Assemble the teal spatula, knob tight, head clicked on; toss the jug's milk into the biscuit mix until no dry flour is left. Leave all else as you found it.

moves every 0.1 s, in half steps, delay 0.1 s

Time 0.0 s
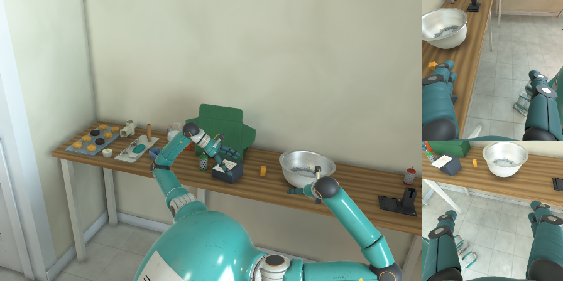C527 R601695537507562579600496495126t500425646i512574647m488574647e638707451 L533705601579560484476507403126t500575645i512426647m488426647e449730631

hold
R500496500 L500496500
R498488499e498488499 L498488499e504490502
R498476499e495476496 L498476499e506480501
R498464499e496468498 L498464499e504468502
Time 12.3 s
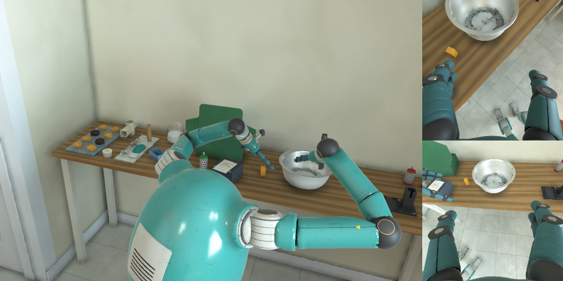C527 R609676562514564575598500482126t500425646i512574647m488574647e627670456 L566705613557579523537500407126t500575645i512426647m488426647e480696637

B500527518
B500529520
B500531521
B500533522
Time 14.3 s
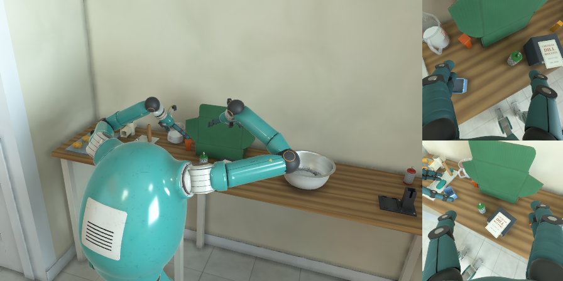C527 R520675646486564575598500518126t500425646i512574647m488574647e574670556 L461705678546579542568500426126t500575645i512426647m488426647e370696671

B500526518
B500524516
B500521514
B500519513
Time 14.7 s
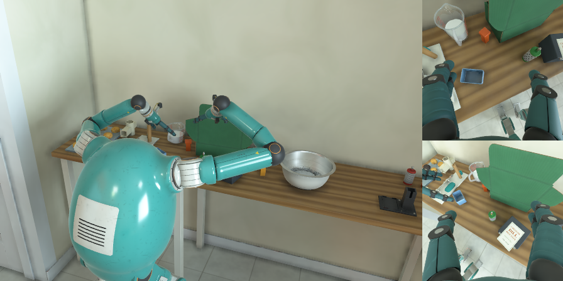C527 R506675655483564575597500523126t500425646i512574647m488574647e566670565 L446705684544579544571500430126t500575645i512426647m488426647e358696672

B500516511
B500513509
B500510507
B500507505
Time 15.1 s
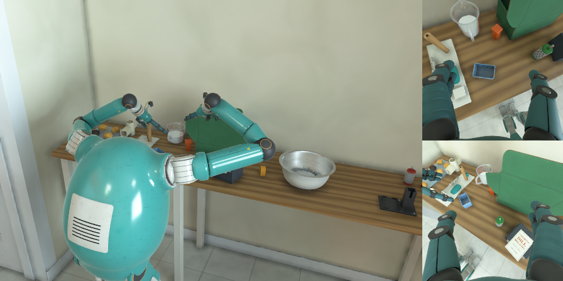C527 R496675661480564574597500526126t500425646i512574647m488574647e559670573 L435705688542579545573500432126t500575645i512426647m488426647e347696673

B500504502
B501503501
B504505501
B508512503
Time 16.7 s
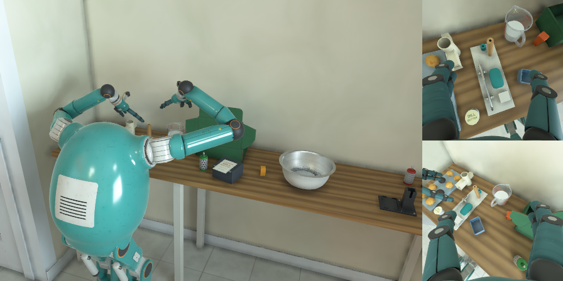C527 R462675700475564572594500533126t500425646i512574647m488574647e532670617 L400705722539579548578500438126t500575645i512426647m488426647e314696700

hold
hold
hold
hold
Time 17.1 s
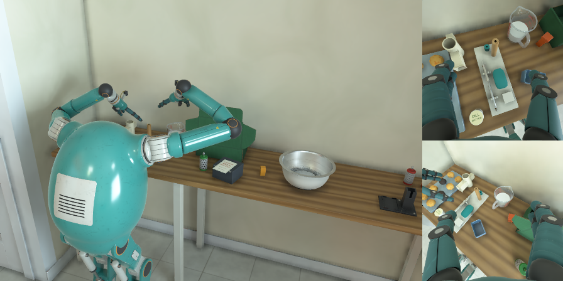C527 R460675701474564572594500534126t500425646i512574647m488574647e530670619 L398705724538579548578500438126t500575645i512426647m488426647e311696702

hold
hold
hold
R502498501498502504500t500502500i500498500m500498500 L500502500497500501500t500497500i500503500m500503500
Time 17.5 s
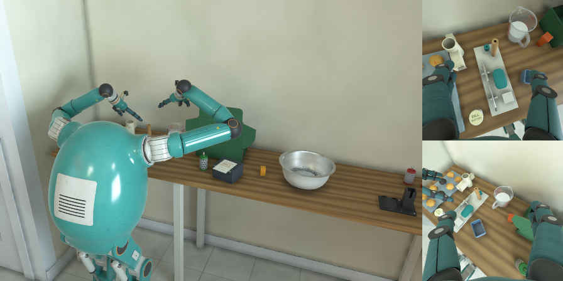C527 R461675702474564572594500534126t500425646i512574647m488574647e530670619 L398705724538579548578500438126t500575645i512426647m488426647e311696702

R501498503498506508500t500511500i500489500m500489500 L499506502496498500500t500489500i500511500m500511500
R499496506497512512500t500512500i500488500m500488500 L501510503491498500500t500488500i500512500m500512500
R501494507495516515500t500510499i500489499m500489499 L501514503487496500500t500490500i500511500m500511500
R502492510494520522500t500507499i500490499m500490499 L500518504485496499500t500492500i500511500m500511500
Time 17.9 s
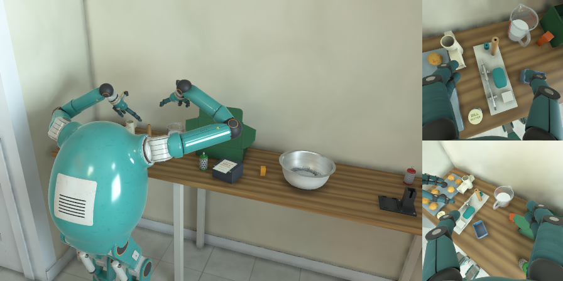C527 R461675702474564572596505529113t500434646i512564647m488564647e530670619 L398706724538581546579498439113t500566646i512436647m488436647e312697702

R504490511493524523500t500506500i500489500m500489500 L500522504482496500500t500494500i500511500m500511500
R504490511492526525500t500506500i500488500m500488500 L500522504482496500500t500494500i500511500m500511500e500496500
R501490512492524525500t500506500i500487500m500487500 L500520504482494500500t500494500i500511500m500511500e493484501
R501490512494524526500t500507500i500495500m500495500 L500520504481494502500t500493500i500511500m500511500e496490500
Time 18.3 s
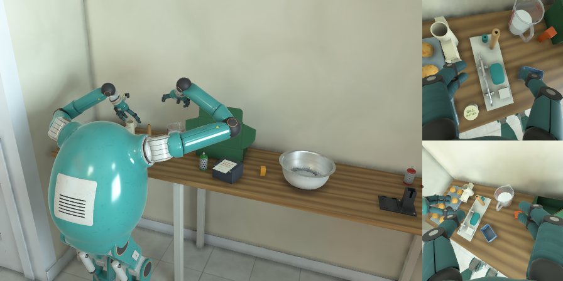C527 R461673704476564573597523512092t500442646i512552647m488552647e529669622 L398711725536586536581490442092t500557646i512448647m488448647e312698702

R501488512494524526500t500508500i500495500m500495500 L500522504479496501500t500492500i500511500m500511500
R504490511492524525500t500509500i500497500m500497500 L500522504480496499500t500492500i500512500m500512500
R504492511492524525500t500503500i500499500m500499500 L500524504482494500500t500491500i500512500m500512500
R501490512492526525500t500507500i500491500m500491500 L498522504482494500500t500491500i500512500m500512500
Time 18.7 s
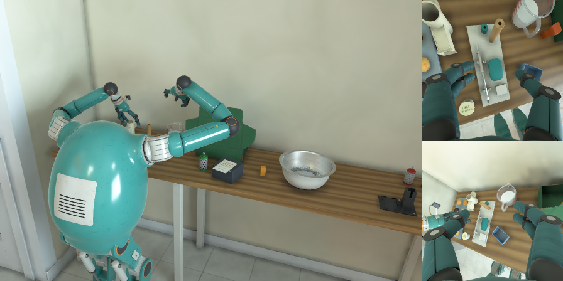C527 R462671707477563574589544490073t500453646i512543647m488543647e528669624 L398716725534591523584481448067t500547646i512463647m488463647e313698702

R501490512492524525500t500501500i500499500m500499500 L496524503482494500500t500491500i500512500m500512500
R501490512492524525500t500503500 L491528500482496500500t500489500i500512500m500512500
R502488510492524525500t500502500 L486534497482496500500t500488500i500506500m500506500
R502490510494524526500t500502500m500501500 L478536496484496501500t500487500i500505500m500505500
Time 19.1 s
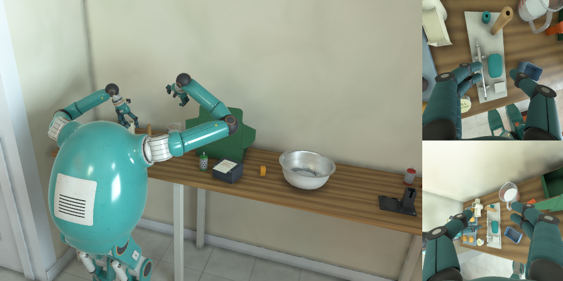C527 R462668710479563575576559472068t500455646i512541647m488541647e526668627 L397722725533594512586475454042t500536646i512477647m488477647e312701701

R503490512494524526500 L475538492484496501500t500487500
R503490512492526525500 L473542491484496501500t500492498i500509498m500509498
R501490512493524523500 L473542491484496501500t500496500i500501500m500501500
R501490512493524523500 L477540493487496500500t500498500
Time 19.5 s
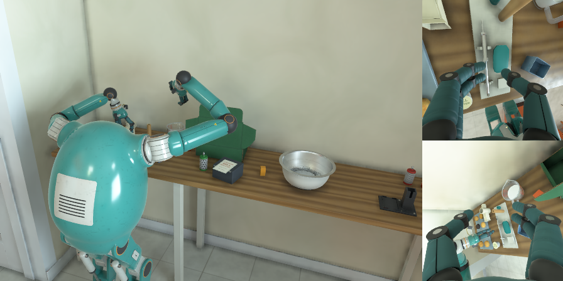C527 R463666712480563575559569457068t500457646i512542646m488542647e525668629 L392730724533595502587471460025t500523646i512481647m488481647e308704699

R502490510492524525500 L486538493487496500500
R502490510492524525500 L494538495488496501500
R504488511492524525500 L503536495491496500500
R502490510493522523500 L508530497491498500500
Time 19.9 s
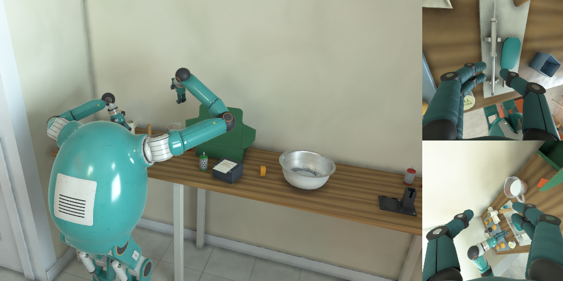C527 R463664714482564575536575445068t500457646i512542646m488542647e523667632 L388738722532594494588468466023t500521646i512481647m488481647e305708696

R500492509495518520500 L508526497493498501500
R501496507497514512500 L505518498
R503498504498508508500 L504512500498500499500
R500498500500504504500 L502504501498500499500
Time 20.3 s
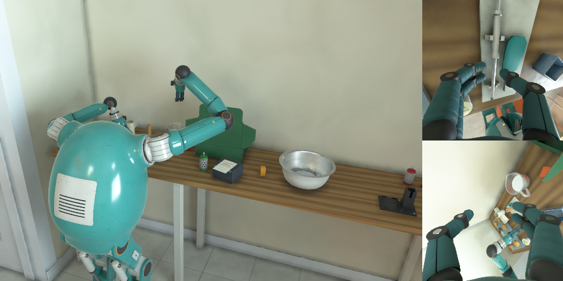C527 R464662716483564575517576438068t500457646i512542646m488542647e522667634 L390744721532594490589466469023t500521646i512481647m488481647e307711696

R500498500
hold
L500500500
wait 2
L501502498t500498499i500502499m500502499
L504506497t500494498i500505498m500504498
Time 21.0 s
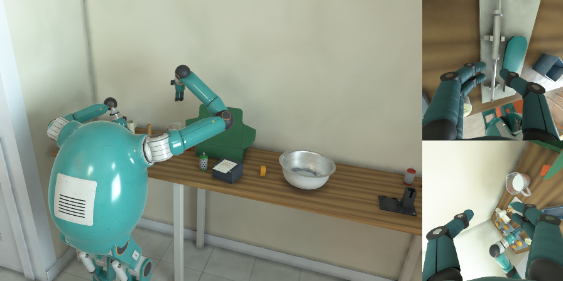C527 R464662716483564575514577437068t500457646i512542646m488542647e522667634 L390744721532594489589466469023t500521646i512481647m488481647e307711696

L506512496t500498500i500502500m500501500
L508516497t500497499i500503499m500503499
L508518497t500495498i500504499m500505499
L506518496t500500501i500499500m500499500
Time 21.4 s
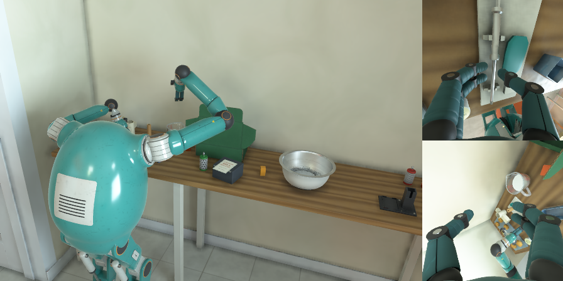C527 R464662716483564575514577437068t500457646i512542646m488542647e522667634 L391747720532594489589466469017t500517645i512484646m488483646e308712695

L504514495t500498500i500501500m500501500
L504510497t500503501i500497501m500497501
Lt500499499i500501500m500501500
Lt500502501i500499501m500500501
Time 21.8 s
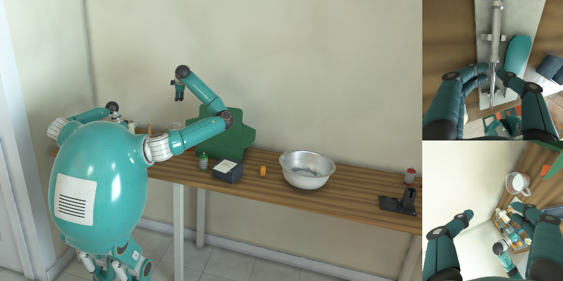C527 R464662716483564575514577437068t500457646i512542646m488542647e522667634 L392750720533594489589466469014t500515645i512485646m488484646e308714695

Lt500498501i500502501m500502501
Lt500497501i500503501m500503501
Lt500496500i500505500m500505500
Lt500495500i500506500m500506500
Lt500495500i500506500m500506500
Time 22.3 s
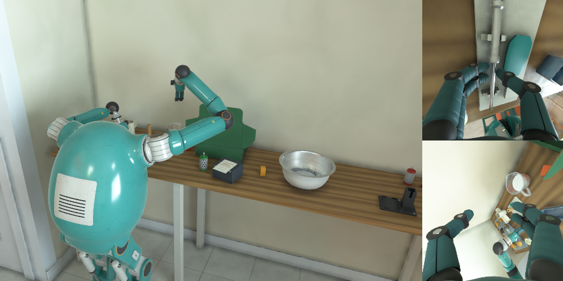C527 R464662716483564575514577437068t500457646i512542646m488542647e522667634 L392750720533594489589466469010t500514645i512487647m488487647e308714695

Lt500501500i500505500m500505500
Lt500498499i500502499m500502499
Lt500494497i500503498m500503498
Lt500490496i500505497m500504497
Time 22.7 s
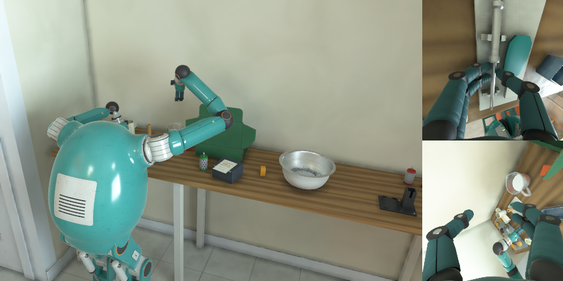C527 R464662716483564575514577437068t500457646i512542646m488542647e522667634 L392750720533594489589466469005t500513646i512491647m488491647e308714695

Lm500505498
hold
hold
Ri500499500 L500492500t500489496i500508497m500508497
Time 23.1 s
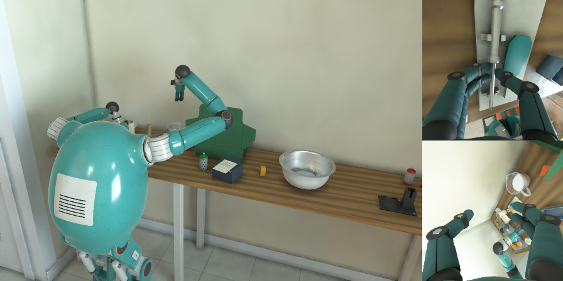C527 R464662716483564575514577437068t500457646i512542646m488542647e522667634 L392750720533594489589466469004t500511645i512491647m488491647e308714695

R499502502 L500484500t500488495m500509496
R495506502496504503500 L499474502503500499500i500509496
R489512504496510505500 L500464504505500498500
R482520505492516507500 L501454512510502494500
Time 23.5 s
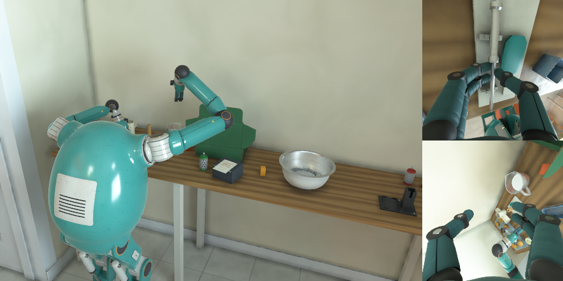C527 R463663717484565574512576436067t500457646i512541647m488542647e521667635 L392746720533594490589466469003t500511645i512490647m488491646e308712696

R476528508488520510500 L500448518517502488500
R470536512485526513500 L500446522525502485500
R465540512485530513500 L502446528530502484500e479494492
R465542512484530514500 L503446530531502482500
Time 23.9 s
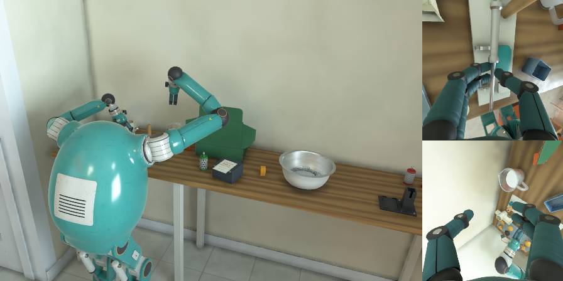C527 R457670719491571570494570429067t500457646i512541647m488542647e517667641 L393734725541591504585463462003t500511645i512491647m488491646e305708696

R464542514484530514500 L503448530532502480500
R464540514484530514500 L500446531534502481500
R465540512484530514500 L500448531534502481500
R465540512484530514500 L502448532532502480500
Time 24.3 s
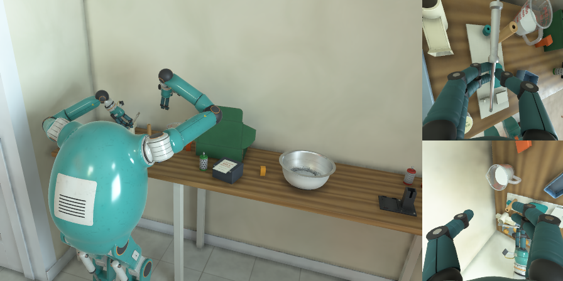C527 R450679721498578562470559425067t500457646i512541647m488542647e509668650 L394723732554581524579462451003t500511645i512491647m488491646e300707693

R464542514484530514500 L503448530532502480500
R466540515484532514500 L502448532532502480500
R467540513486532515500 L502448532534502481500
R465540512486530515500 L502448532533502483500
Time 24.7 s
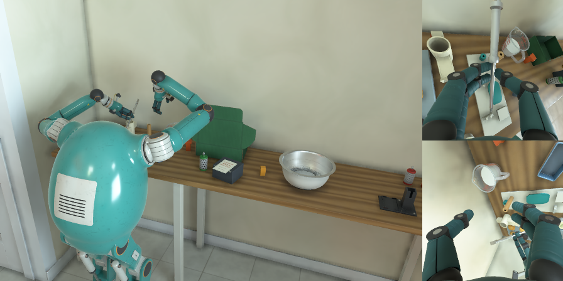C527 R442688724502585552447545429067t500457646i512541647m488542647e500670658 L395711740565564541572464441003t500511645i512491647m488491646e296708690

R467544513484530514500 L503448530533502483500
R466542515484530514500e464496520 L502450532532502480500
R466542515484530514500e468490516 L502450532532504480500
R465540512484530514500 L502450532532502480500
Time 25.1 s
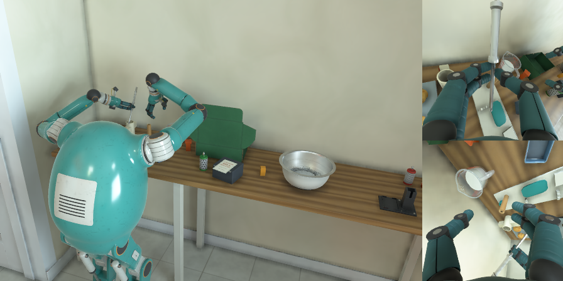C527 R435698727503591541427530439067t500457646i512541647m488542647e491671663 L395699747574543553566470432003t500511645i512491646m488491646e295711688

R465542512484530514500 L502450532532502480500
R467542513484530514500 L502452532532502480500
R466540515486530515500 L503454530531502482500
R466540515486530515500 L503460526527502486500
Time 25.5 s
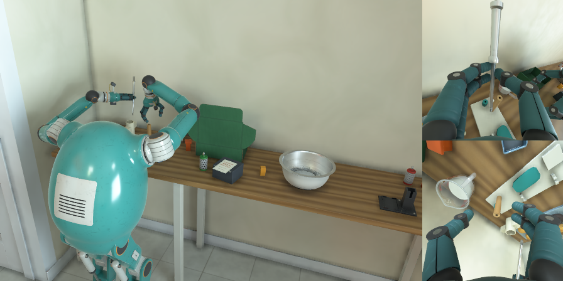C527 R427707729501596529412515455067t500457646i512541647m488542647e483674667 L396688754579518558561478424003t500511645i512491646m488491646e296716686

R467542513484530514500 L503468521521500488500
R469542509484530514500 L503480512513500491500
R471542506486532511500 L501490507
R473540500488532507500 L499496502503500499500
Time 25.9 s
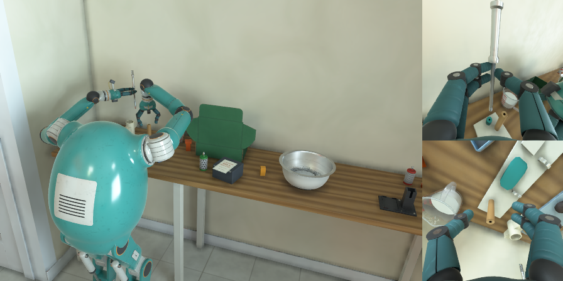C527 R419717732496599517402499479067t500457646i512541647m488542647e472679671 L397681758580504559559484421003t500511645i512491646m488491646e298718687

R473540496488534505500
R476540490490534502500
R476540486489534499500
R478540485487536498500
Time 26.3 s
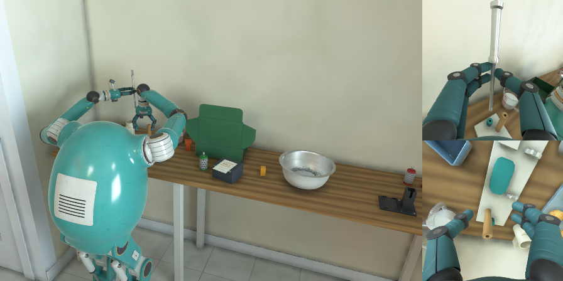C527 R415725730497599510400497502067t500457646i512541647m488542647e467683671 L397681758580503560559484421003t500511645i512491646m488491646e298718687

R478540485489534499500
R479544488492530498500
R485546490492526498500
R490544493494518499500
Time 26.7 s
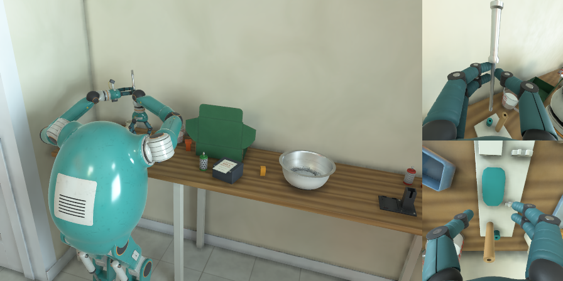C527 R410734727500600502404499526067t500457646i512541647m488542647e462687672 L397681758580503560559484421003t500511645i512491646m488491646e298718687

R494540495496510500500
R497530496
R498520499
hold
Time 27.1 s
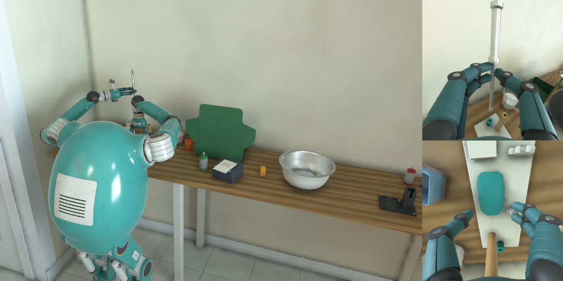C527 R409742726500600500406500533067t500457646i512541647m488542647e460691672 L397681758580503560559484421003t500511645i512491646m488491646e298718687

hold
R500500500
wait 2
R511502505505500498500
R523502511508500497500
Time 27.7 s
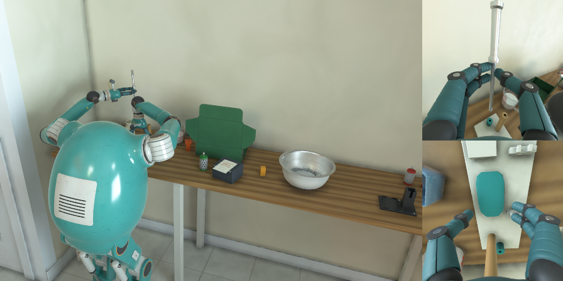C527 R410743726500600501406500533067t500457646i512541647m488542647e460692671 L397681758580503560559484421003t500511645i512491646m488491646e298718687

R538504518512500497500
R548506525516500494500
R549510526516500494500
R542512523513500495500
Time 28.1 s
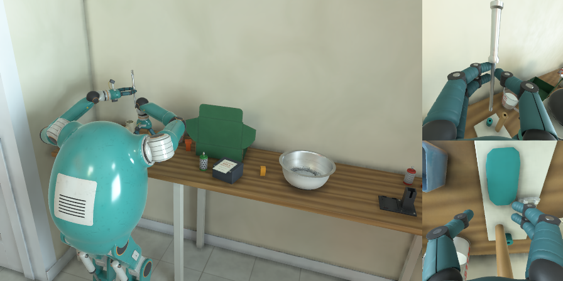C527 R418744731503599510406500533067t500457646i512541647m488542647e466693671 L397681758580503560559484421003t500511645i512491646m488491646e298718687

R528518516511500496500
R514522507
R502520496
R496512489
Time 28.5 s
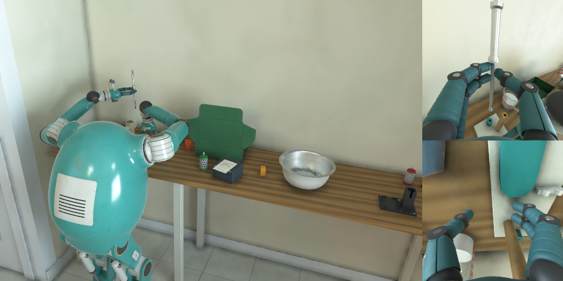C527 R423748733505599516406500533067t500457646i512541647m488542647e471695670 L397681758580503560559484421003t500511645i512491646m488491646e298718687

R494504484
R495502482
R497500488
hold
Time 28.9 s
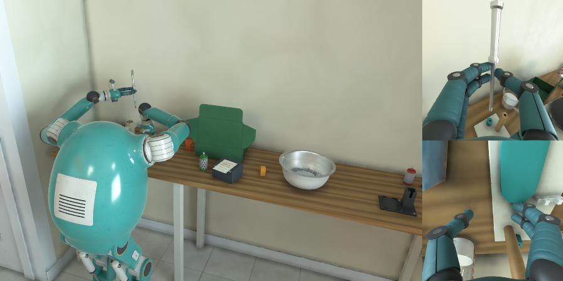C527 R422749730506598517406500533067t500457646i512541647m488542647e473696669 L397681758580503560559484421003t500511645i512491646m488491646e298718687

R500496504
R502492510
R499484506
R492476498497500501500
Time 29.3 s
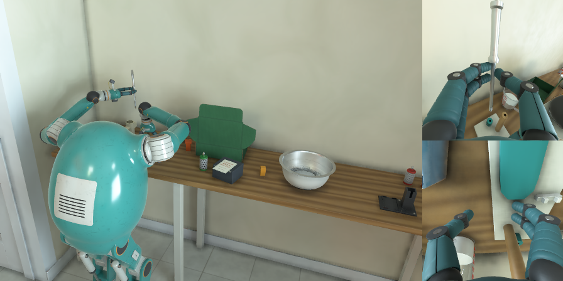C527 R422748731505599516406500533067t500457646i512541647m488542647e472696669 L397681758580503560559484421003t500511645i512491646m488491646e298718687

R477480489492500503500
R461488479487500505500
R453494473484500506500
R451494472484500506500
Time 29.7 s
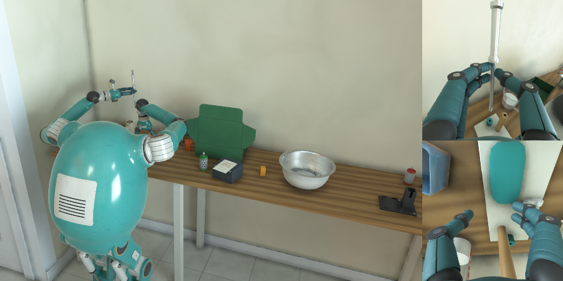C527 R416744728503600509406500533067t500457646i512541647m488542647e468694670 L397681758580503560559484421003t500511645i512491646m488491646e298718687

R460498476487500505500
R473498482490500502500
R486500491495500502500
R495500497
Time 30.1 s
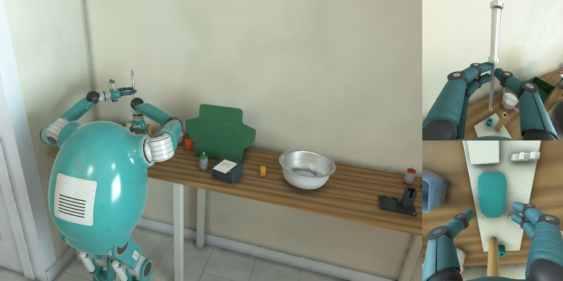C527 R408744723500600500406500533067t500457646i512541647m488542647e462693671 L397681758580503560559484421003t500511645i512491646m488491646e298718687

hold
hold
R500508500t500503500i500498500m500497500
R500516500t500504500i500497500
R500524500t500502500i500498500
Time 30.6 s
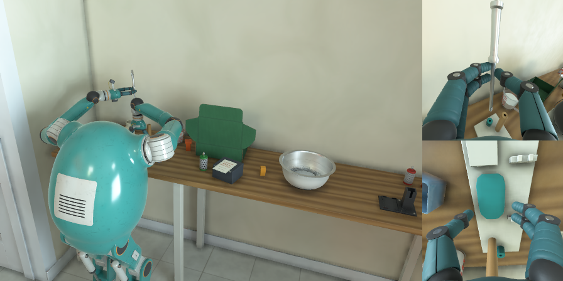C527 R408744723500600500406500533066t500457646i512541647m488541647e462694671 L397681758580503560559484421003t500511645i512491646m488491646e298718687

R500526500501502503500t500504500i500496500m500497500
R500524500t500500499i500499500m500499500
R500520500t500499500
R500514500t500499500i500501500m500501500
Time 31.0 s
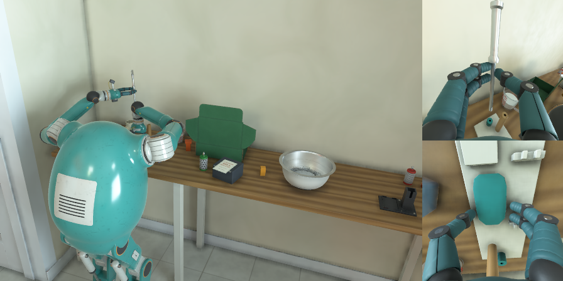C527 R408750723499600501406498534059t500461645i512538647m488538647e462697671 L397681758580503560559484421003t500511645i512491646m488491646e298718687

R500510500
Ri500502500
R501510498
Ri500503501m500502501
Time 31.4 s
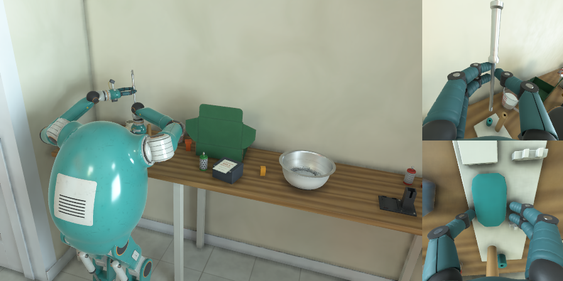C527 R408751723498600501406498534060t500460645i512537646m488538646e462697670 L397681758580503560559484421003t500511645i512491646m488491646e298718687

R500510500m500502501
Rt500499500i500503501m500503501
hold
Ri500504501
R500506500
R500504500t500504500i500498501m500497501
R500504500t500505500i500496500m500495500
Ri500495500
Rt500501500i500495500m500495500
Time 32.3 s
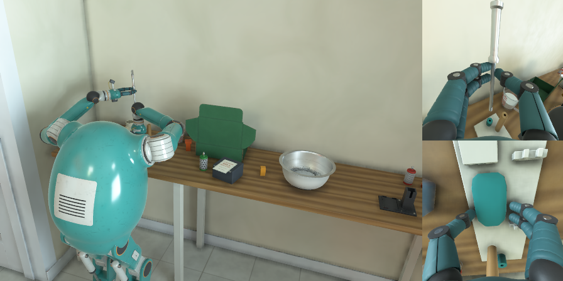C527 R408750723498600501406498534059t500460646i512537647m488537647e462697670 L397681758580503560559484421003t500511645i512491646m488491646e298718687

hold
Ri500495500m500495500
Rt500501500i500499500m500495500
Ri500501500m500495500
Rm500495500
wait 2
Rt500503500i500498500m500498500
Rt500505499i500496499m500496499
hold
Ri500497500
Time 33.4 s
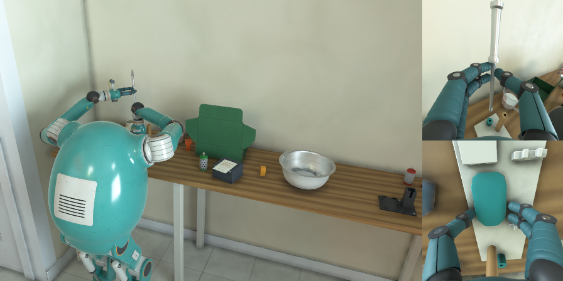C527 R408750723498600501406498534057t500460645i512534646m488536646e462697670 L397681758580503560559484421003t500511645i512491646m488491646e298718687

hold
hold
R500502500t500504500
R500500500
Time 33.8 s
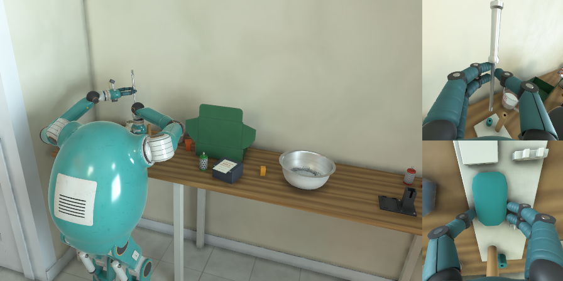C527 R408750723498600501406498534054t500461645i512533646m488532646e462697670 L397681758580503560559484421003t500511645i512491646m488491646e298718687

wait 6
R500502500
R500504500
hold
hold
R500502500
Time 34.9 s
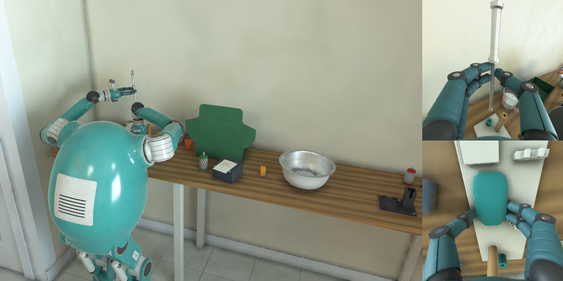C527 R408750723498600501406498534053t500462645i512534646m488532646e462697670 L397681758580503560559484421003t500511645i512491646m488491646e298718687

R500500500
R500496500
R501492498
R500490500t500505499i500496499m500497500
R500488500m500496500
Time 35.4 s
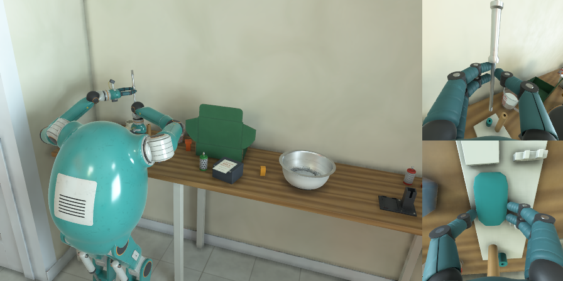C527 R408749723499600501406498534052t500463645i512533647m488532646e462697671 L397681758580503560559484421003t500511645i512491646m488491646e298718687

R500486500t500504500i500497500
R500484500m500495500
R500486500i500498500m500494499
R500490500t500504500
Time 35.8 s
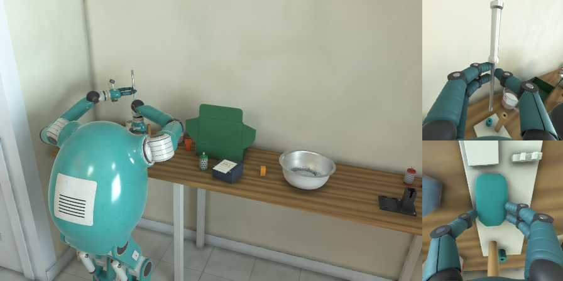C527 R408746723499600501406498534049t500465645i512530646m488532647e462695671 L397681758580503560559484421003t500511645i512491646m488491646e298718687

Rm500494499
R500498500
hold
hold
R500496500
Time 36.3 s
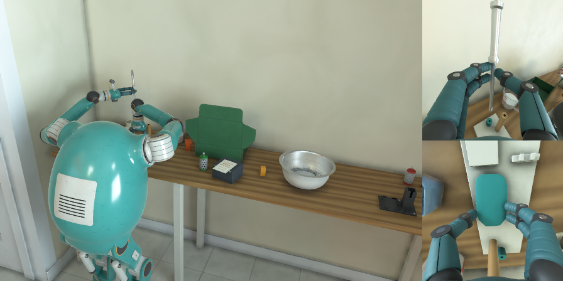C527 R408745723499600501406498534048t500465646i512529646m488531646e462694671 L397681758580503560559484421003t500511645i512491646m488491646e298718687

R500492500
R500484500502498501500
R501478498504498500500
R501470498508496502500
